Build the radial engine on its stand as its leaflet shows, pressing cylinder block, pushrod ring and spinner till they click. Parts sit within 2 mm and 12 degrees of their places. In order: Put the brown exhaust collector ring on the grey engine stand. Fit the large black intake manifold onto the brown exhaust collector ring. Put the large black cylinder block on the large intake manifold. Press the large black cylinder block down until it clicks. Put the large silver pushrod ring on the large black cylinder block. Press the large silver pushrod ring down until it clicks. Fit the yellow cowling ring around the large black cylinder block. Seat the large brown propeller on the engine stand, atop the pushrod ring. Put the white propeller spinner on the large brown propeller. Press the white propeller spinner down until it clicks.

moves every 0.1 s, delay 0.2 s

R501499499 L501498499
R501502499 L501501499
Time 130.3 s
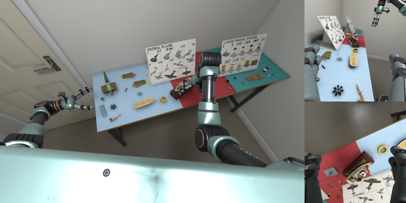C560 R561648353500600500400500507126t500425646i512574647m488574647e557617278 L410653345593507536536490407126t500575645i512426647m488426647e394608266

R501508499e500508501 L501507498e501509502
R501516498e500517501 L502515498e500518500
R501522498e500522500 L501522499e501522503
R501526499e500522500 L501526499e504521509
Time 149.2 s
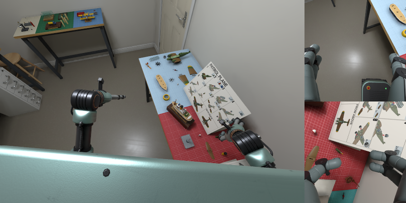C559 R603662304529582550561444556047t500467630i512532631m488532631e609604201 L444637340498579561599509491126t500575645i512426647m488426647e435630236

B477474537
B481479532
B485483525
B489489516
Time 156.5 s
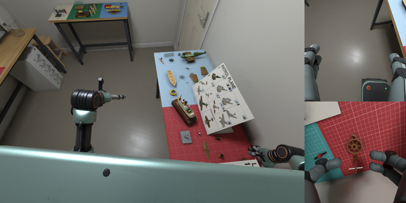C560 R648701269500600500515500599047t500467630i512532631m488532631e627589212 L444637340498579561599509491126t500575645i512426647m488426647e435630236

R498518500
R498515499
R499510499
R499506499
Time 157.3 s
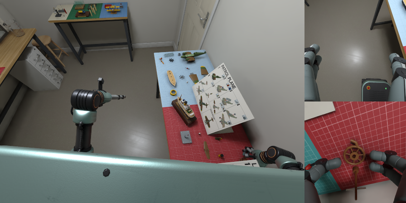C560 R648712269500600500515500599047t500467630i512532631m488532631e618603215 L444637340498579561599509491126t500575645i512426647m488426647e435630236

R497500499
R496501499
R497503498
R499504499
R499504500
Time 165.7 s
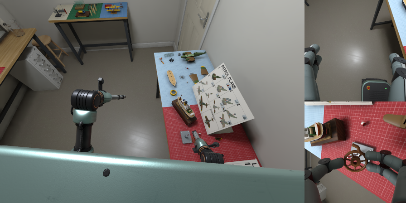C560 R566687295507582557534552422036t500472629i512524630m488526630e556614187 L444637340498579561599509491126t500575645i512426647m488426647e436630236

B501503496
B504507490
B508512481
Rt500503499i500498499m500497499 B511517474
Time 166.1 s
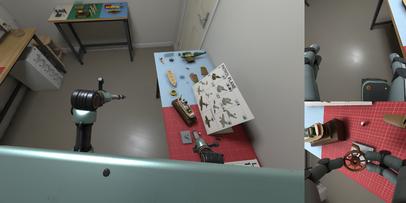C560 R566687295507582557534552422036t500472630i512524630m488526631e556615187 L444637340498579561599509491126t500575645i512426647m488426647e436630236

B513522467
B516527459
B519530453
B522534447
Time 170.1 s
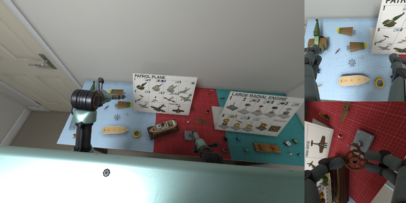C560 R566687295507582557534552422035t500472630i512524631m488525630e556614187 L444637340498579561599509491126t500575645i512426647m488426647e436630236

R502503513485500502500
R503504517479499504500
R503504520476499504500
R504505521475499504500t500504498
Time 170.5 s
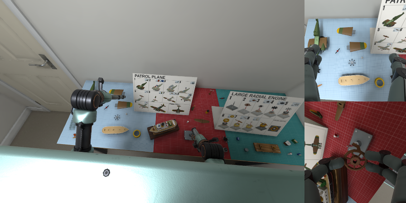C560 R567688299505590544533540415035t500472630i512524631m488525630e558619194 L444637340498579561599509491126t500575645i512426647m488426647e436630236

R503507518477500504500
R502508513482500503500
R501508507488500502500
R500506502494500501500
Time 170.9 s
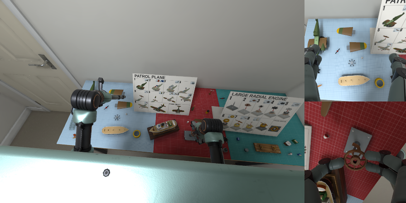C560 R568692307499600509532509406035t500473630i512524631m488525630e563629222 L444637340498579561599509491126t500575645i512426647m488426647e436630235

R500503499
R500501499
hold
hold
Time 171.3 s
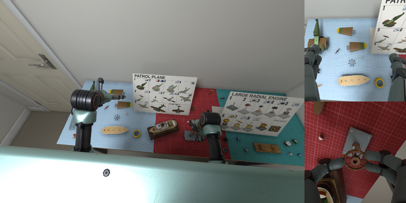C560 R568694307498600503532504405035t500473630i512524631m488525630e564630226 L444637340498579561599509491126t500575645i512426647m488426647e436630235

hold
hold
hold
R500500499
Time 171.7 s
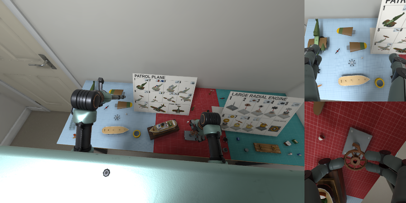C560 R568694308498600503532504405035t500473630i512524631m488525630e564630226 L444637340498579561599509491126t500575645i512426647m488426647e436630235

R500502499
R500503499
R500504500
R500505500
R500505499
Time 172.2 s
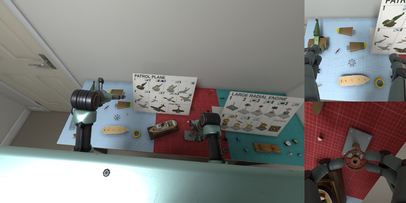C560 R568695308498600503532504405035t500473630i512524631m488525630e564630227 L444637340498579561599509491126t500575645i512426647m488426647e436630236

R499505498
R499505499
R500504499
R500504499
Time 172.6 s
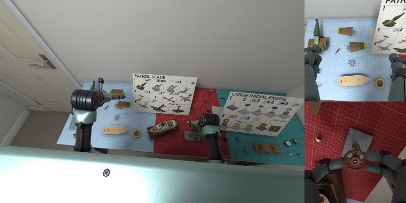C560 R568698308498600503532504405035t500473630i512524631m488525630e564630227 L444637340498579561599509491126t500575645i512426647m488426647e436630235

R500505499
R500505500
R500505499
R500504499t500502499m500498500
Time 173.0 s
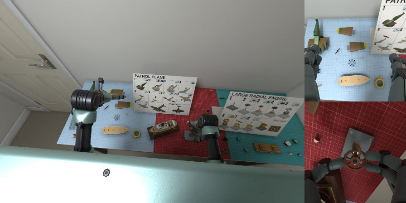C560 R568700308498600503532504405035t500473630i512524630m488525630e564630227 L444637340498579561599509491126t500575645i512426647m488426647e436630235

R500504499
R500505499
R500505499
R500504499
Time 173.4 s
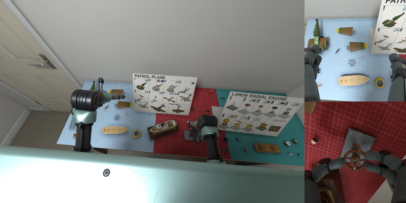C560 R568702308498600503532504405035t500472630i512524630m488525631e564630228 L444637340498579561599509491126t500575645i512426647m488426647e436630235

R500504499
R500505499
R500505499
R500505499
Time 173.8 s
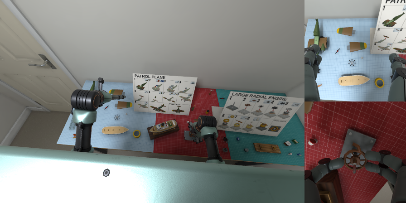C560 R568705308498600503532504405035t500472630i512524630m488525631e564630228 L444637340498579561599509491126t500575645i512426647m488426647e436630235

R500505499
R500504499
R500503499
R500502499
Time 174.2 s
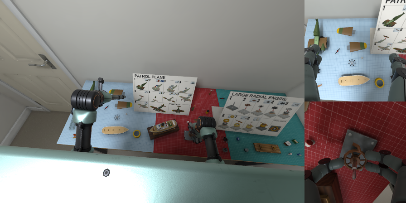C560 R568707308498600503532504405035t500472630i512524630m488525631e564630229 L444637340498579561599509491126t500575645i512426647m488426647e436630235

R500502499
R500502499
hold
R500499499t500503499m500498499
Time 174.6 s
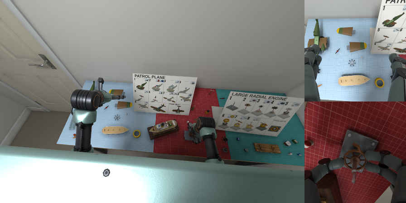C560 R568708308498600503532504405035t500472629i512524630m488525631e564630229 L444637340498579561599509491126t500575645i512426647m488426647e436630236

hold
hold
hold
hold
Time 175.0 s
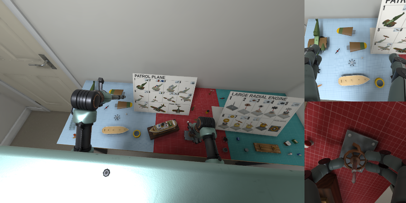C560 R568708308498600503532504405035t500472629i512524630m488525630e564630229 L444637340498579561599509491126t500575645i512426647m488426647e436630236

hold
Rt500502500m500499500
Rt500501500i500499500m500499500
Rt500499500i500501500m500501500
Rt500497500i500503500m500503500
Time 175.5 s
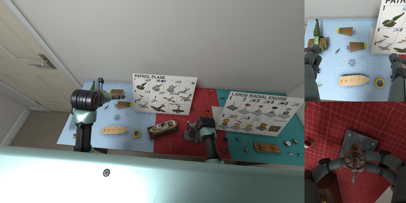C560 R568708308498600503532504405035t500472630i512524630m488525630e564630229 L444637340498579561599509491126t500575645i512426647m488426647e436630236

Rt500495500i500505500m500505500
Rt500495500i500507500m500506500
hold
Rt500499500
hold
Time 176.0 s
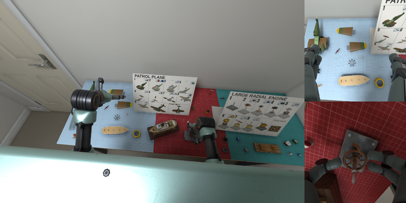C560 R568708308498600503532504405045t500467630i512529630m488530630e564630229 L444637340498579561599509491126t500575645i512426647m488426647e436630235

hold
R500492499
R500483499
R501471499
R502463498502500499500
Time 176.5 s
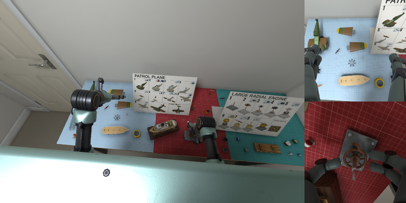C560 R568706308498600504532504405048t500467630i512531630m488532630e564630228 L444637340498579561599509491126t500575645i512426647m488426647e436630235

R508465495507498497500
R515474491511496494500
R524484487517494490500
R530492484521492487500
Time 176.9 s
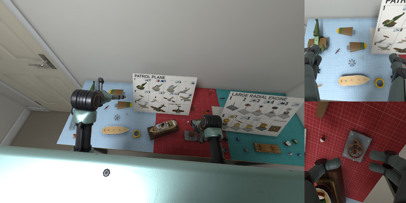C560 R572692306502599512535511407048t500467630i512532630m488532630e566629219 L444637340498579561599509491126t500575645i512426647m488426647e436630235

R536496481520491485500
R539497481516491484500
R545498480508490483500
R551498478502489481500
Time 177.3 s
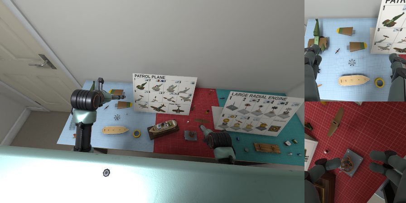C560 R584689301516591537548526416048t500467630i512532630m488532630e573623203 L444637340498579561599509491126t500575645i512426647m488426647e436630236

R552498479497490481500
R550498479494491483500
R540498483494493486500
R528498488495495490500
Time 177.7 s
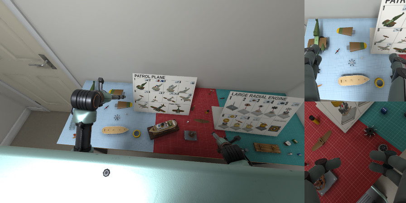C560 R606688293533584543566512426048t500467630i512532630m488532630e590613193 L444637340498579561599509491126t500575645i512426647m488426647e435630236

R512498494
R503499498
hold
R499499500
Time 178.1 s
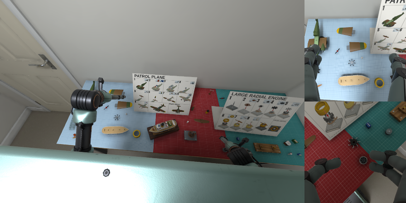C560 R616688289540582541571500430048t500467630i512532630m488532630e600607193 L444637340498579561599509491126t500575645i512426647m488426647e435630236

R500499500
R503503502497500502500
R506507506494499505500
R510513512489499510500
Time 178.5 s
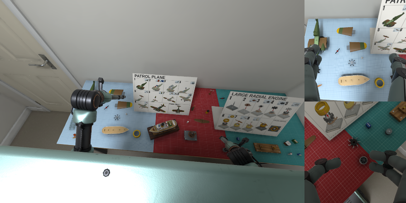C560 R616688289540583540571500430048t500467630i512532630m488532630e600607193 L444637340498579561599509491126t500575645i512426647m488426647e436630236

R514518517485499514500
R518522521482498517500
R518523521482498518500
R515522519484498516500
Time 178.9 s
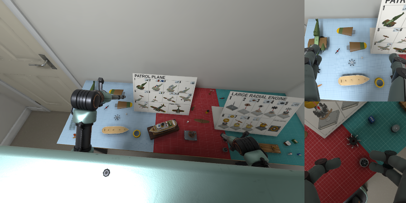C560 R621695294525594525572499431048t500467630i512532630m488532630e607609204 L444637340498579561599509491126t500575645i512426647m488426647e436630236

R511523515486498514500
R506524509491498509500
R503523504495499505500
R501519500
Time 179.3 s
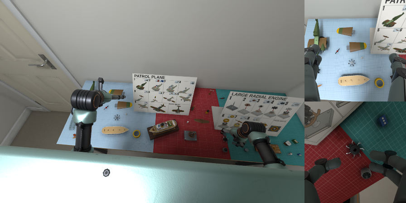C560 R627706301503600503574500433048t500467630i512532630m488532630e606616226 L444637340498579561599509491126t500575645i512426647m488426647e435630235

R500512499
R499506498
hold
hold
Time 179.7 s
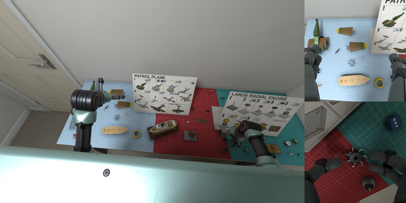C560 R627713302500600500575500434048t500467630i512532630m488532630e603618235 L444637340498579561599509491126t500575645i512426647m488426647e435630235

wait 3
R499500499
R499502499
R499503500
R499504500
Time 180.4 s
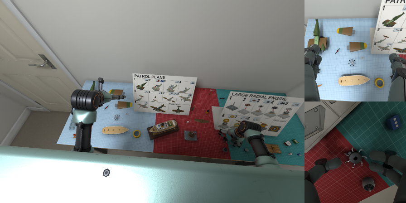C560 R627713302500600500575500434048t500467630i512532630m488532630e602619235 L444637340498579561599509491126t500575645i512426647m488426647e435630235

R499504499
R500502499
R500501499
R499501499
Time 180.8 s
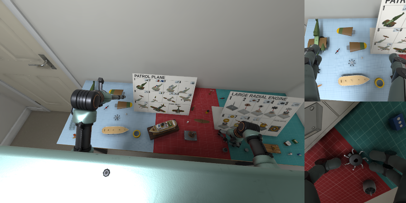C560 R627715302500600500575500434048t500467630i512532630m488532630e602619236 L444637340498579561599509491126t500575645i512426647m488426647e435630235

R499502499
R500502499
R499499499
hold
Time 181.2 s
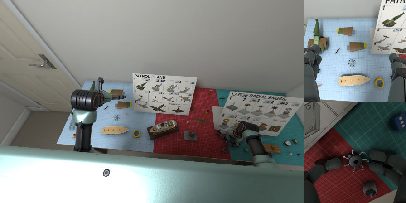C560 R627717302500600500575500434048t500467630i512532630m488532630e601619237 L444637340498579561599509491126t500575645i512426647m488426647e435630235

R500499500
hold
hold
hold
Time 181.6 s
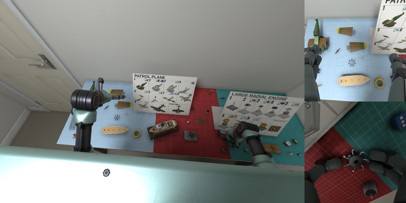C560 R627717302500600500575500434048t500467630i512531630m488532630e601619237 L444637340498579561599509491126t500575645i512426647m488426647e436630235

Ri500499500
Rt500504500i500495500m500495500
hold
R500500499i500495500
Rt500506500i500495500m500495500
Ri500495500m500495500
Ri500495500
